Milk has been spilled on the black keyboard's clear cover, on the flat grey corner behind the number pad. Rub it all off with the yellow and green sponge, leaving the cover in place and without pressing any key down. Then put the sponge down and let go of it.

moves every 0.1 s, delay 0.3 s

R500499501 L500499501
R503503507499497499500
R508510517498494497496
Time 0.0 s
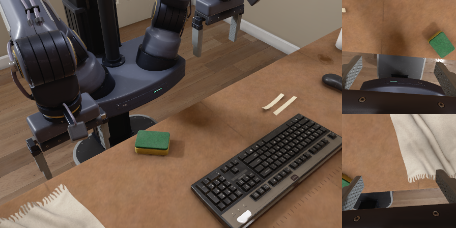C543 R456622344500600500421500439110e417556412 L529604419500600500421500439110e524550497

R512516528497490495500
R515521535496487493500
R517523538496485492497
R518524540496484492495
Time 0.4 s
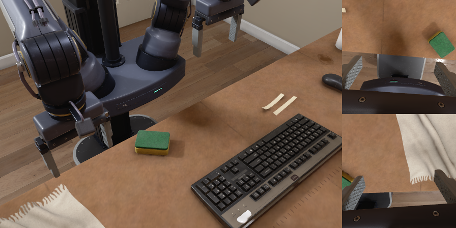C543 R459625349503600498424501435106e416555414 L529604419500600500421500439110e524550497

R518524539496484493500 L500500501
R518524539496485493497
R518523539496485492500
R518524541496484492500
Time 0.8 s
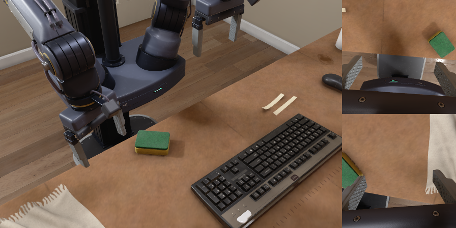C543 R466635364515599494441504419101e409552422 L529604419500600500421500439110e524550497

R518524539496485492500
R518524539496485492495
R517523540496485493500
R517522539496485493500
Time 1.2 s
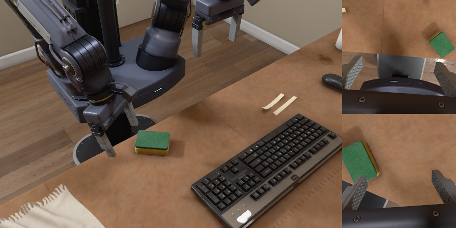C543 R474646381527596493461504408098e405550427 L529604419500600500421500439110e524550497

R515519533497487493500
R511516527498490495500
R506510517498494497500
R503503508
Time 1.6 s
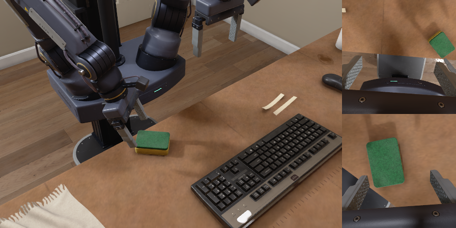C543 R480655395537593494480501402093e406550427 L529604419500600500421500439110e524550497

hold
hold
R500501500501500500493
R503511498
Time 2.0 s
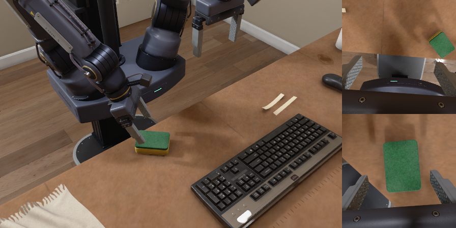C543 R484659402542591495490499401093e408551425 L529604419500600500421500439110e524550497

R506521497500499500489
R506526497
R504524499499500500494
R501518501
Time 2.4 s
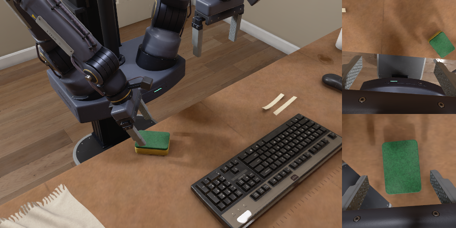C543 R485662402542591496490500401093e409551423 L529604419500600500421500439110e524550497

R500512501
R499506501
R499502501
hold
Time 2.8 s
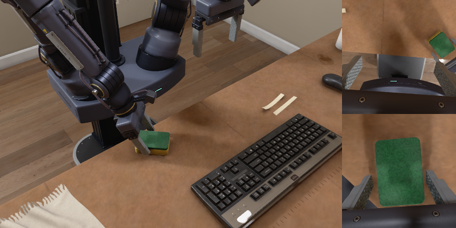C543 R486672401542591496490500400080e418554416 L529604419500600500421500439110e524550497

R500499500500500500470
hold
R500500501
hold
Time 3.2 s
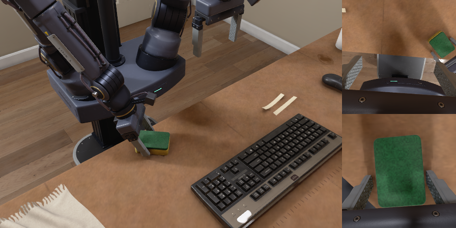C543 R486673401542591495490500400080e419555415 L529604419500600500421500439110e524550497

hold
hold
hold
hold
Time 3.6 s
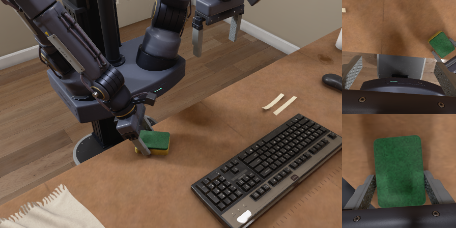C543 R486673401542591496490500400064e419555415 L529604419500600500421500439110e524550497

hold
hold
hold
hold
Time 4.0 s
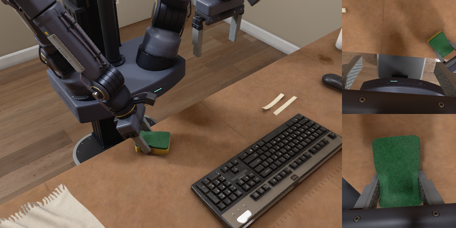C543 R486673401542591496490500400053e419555415 L529604419500600500421500439110e524550497

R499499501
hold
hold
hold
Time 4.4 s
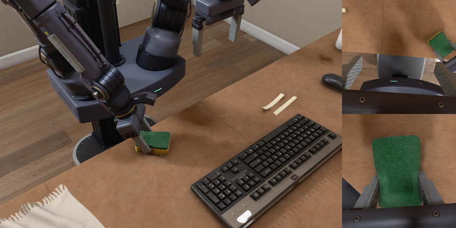C543 R486673401542591496490500400052e419555415 L529604419500600500421500439110e524550497

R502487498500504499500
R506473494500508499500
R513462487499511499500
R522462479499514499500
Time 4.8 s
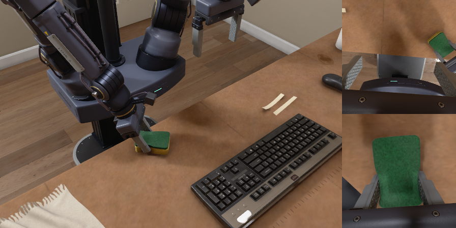C543 R486672401542591496490500401052e419555415 L529604419500600500421500439110e524550497

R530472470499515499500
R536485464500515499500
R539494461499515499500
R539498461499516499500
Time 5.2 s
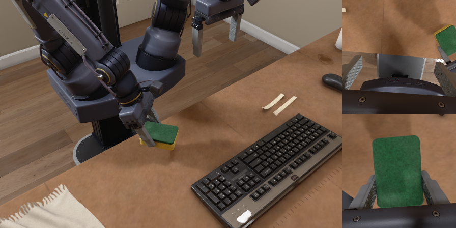C543 R493658394542590487472499404063e416551423 L529604419500600500421500439110e524550497

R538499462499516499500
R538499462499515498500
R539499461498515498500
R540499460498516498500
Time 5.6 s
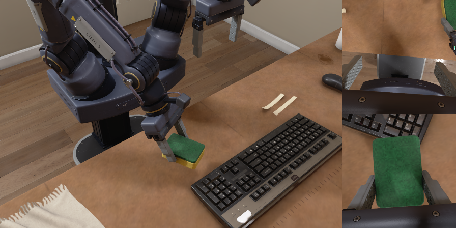C543 R509656377539590478451500413065e431553420 L529604419500600500421500439110e524550497

R540499460499516499500
R538499461499515499500
R536502463499513499500
R535504466499510499500
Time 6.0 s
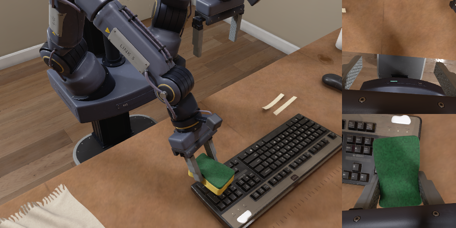C543 R526655360534589468433500426053e449560417 L529604419500600500421500439110e524550497

R528508472499506499500
R520509480
R509506490
R503501497
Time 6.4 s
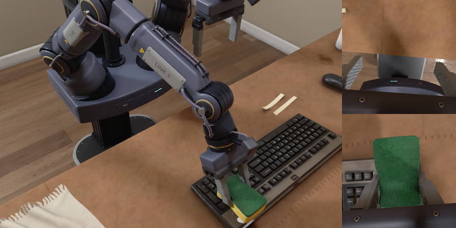C543 R541657345529588463421500439052e466572412 L529604419500600500421500439110e524550497

hold
hold
R501507500
R504514499
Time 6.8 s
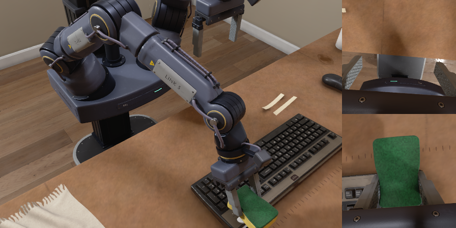C543 R545659341529588462420500439052e471579409 L529604419500600500421500439110e524550497

R503515500
R501509500
R499505500
R498502499
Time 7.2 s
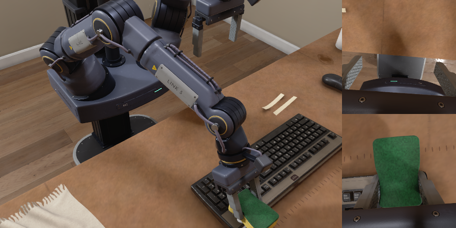C543 R547663341529588462421500439052e472581409 L529604419500600500421500439110e524550497

R497501499
R496501499
R495501498
R494500497
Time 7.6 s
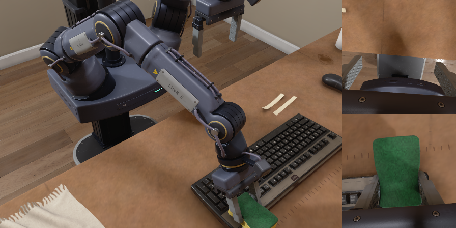C543 R546665341529588462421500439052e473583408 L529604419500600500421500439110e524550497

R494499496
R495499497
R499497500
R504496504
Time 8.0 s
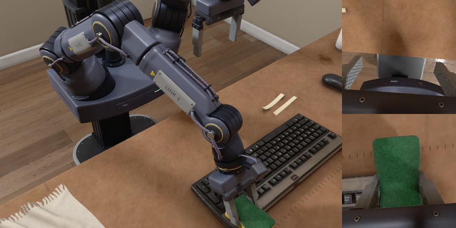C543 R544666339529588462421500439052e472583407 L529604419500600500421500439110e524550497

R508497507
R508501508
R504502504
R498502500
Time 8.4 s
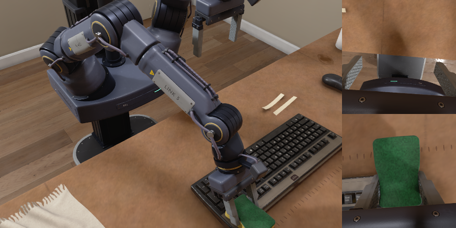C543 R544665339529588462421500439052e471582407 L529604419500600500421500439110e524550497

R494501496
R493500496
R492499496
R493498496
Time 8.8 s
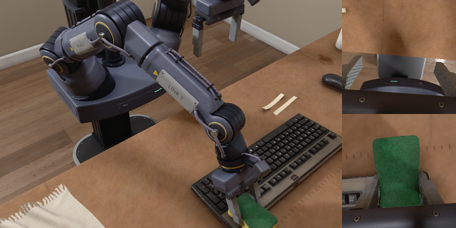C543 R546666340529588462421500439052e473583408 L529604419500600500421500439110e524550497

R495498497
hold
hold
hold
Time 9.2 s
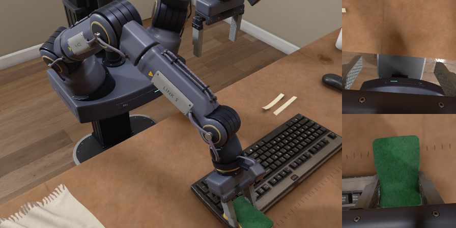C543 R543666338529588462421500439052e471582407 L529604419500600500421500439110e524550497

R497485503
R493472508
R482470520500495500500
R471481532500489501500
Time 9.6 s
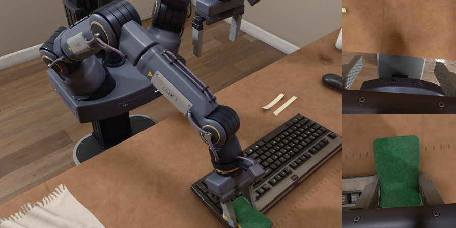C543 R543666338529588462421500439052e471582407 L529604419500600500421500439110e524550497

R463491540501484501500
R461498543501482501500
R460501543501482502500
R461501544501482502500
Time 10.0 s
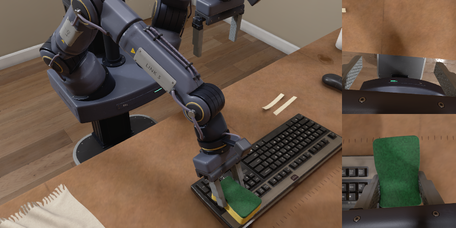C543 R535656348532588465427499431052e462571411 L529604419500600500421500439110e524550497

R461501544501482502500
R461502543501483502500
R461502543501483501500
R462501543502482501500
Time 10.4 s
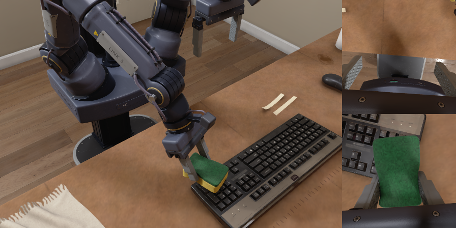C543 R518656366539589475447499415052e444559414 L529604419500600500421500439110e524550497

R461501543502482502500
R462503542501483502500
R465509538501485501500
R471516532501489501500
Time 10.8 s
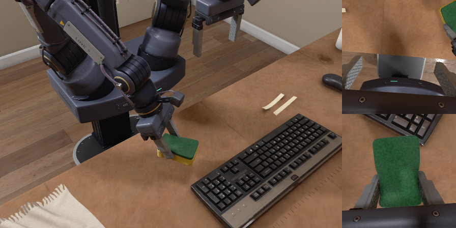C543 R502657384542590487471499404052e425554417 L529604419500600500421500439110e524550497

R480524522501494501500
R487530514
R493528507
R497521504
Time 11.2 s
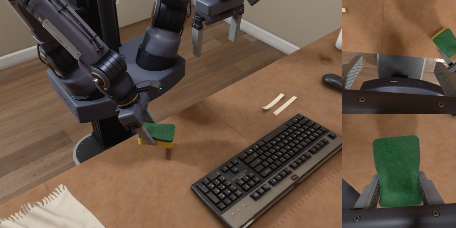C543 R489660397542590494488500401052e413552421 L529604419500600500421500439110e524550497

R499511502
hold
hold
hold
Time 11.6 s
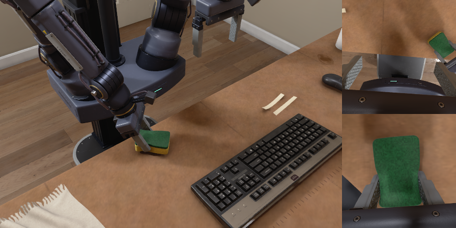C543 R486672401542591496490500401052e418554415 L529604419500600500421500439110e524550497

R500499500500500500534
hold
hold
hold
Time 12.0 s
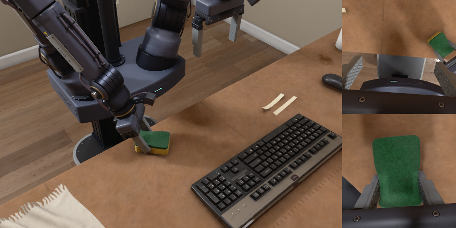C543 R486673401542591496490500401052e419555415 L529604419500600500421500439110e524550497

hold
hold
hold
hold
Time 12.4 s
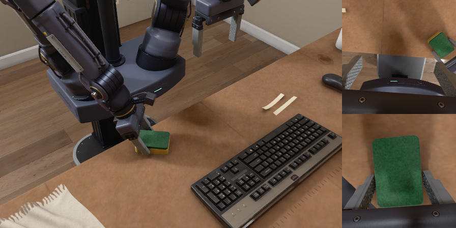C543 R486673401542591496490500401078e419555415 L529604419500600500421500439110e524550497

R500498501
R499487501
R499474501
R496462501
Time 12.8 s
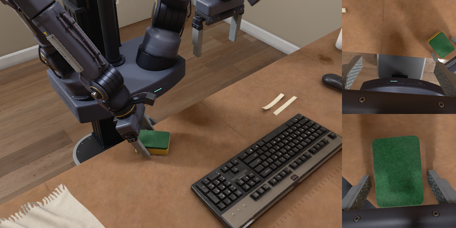C543 R486673401542591496490500401086e419555415 L529604419500600500421500439110e524550497

R493456501
R492461502
R493472502
R496484501
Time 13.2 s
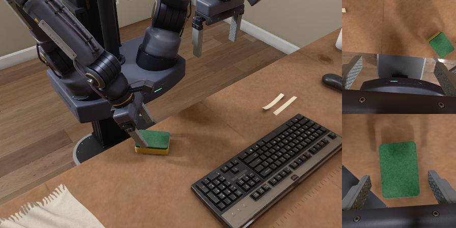C543 R485661401542591496490500401086e411552421 L529604419500600500421500439110e524550497

hold
hold
hold
hold
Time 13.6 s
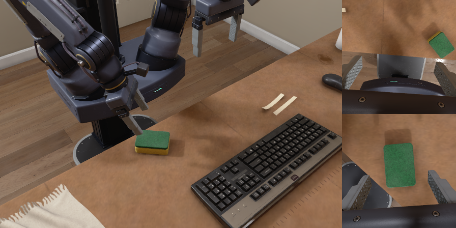C543 R482650401542591496490500401086e402550431 L529604419500600500421500439110e524550497

hold
hold
hold
hold
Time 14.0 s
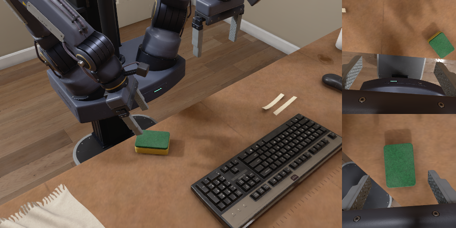C543 R482651401542591496490500401086e402550431 L529604419500600500421500439110e524550497

hold
hold
hold
hold
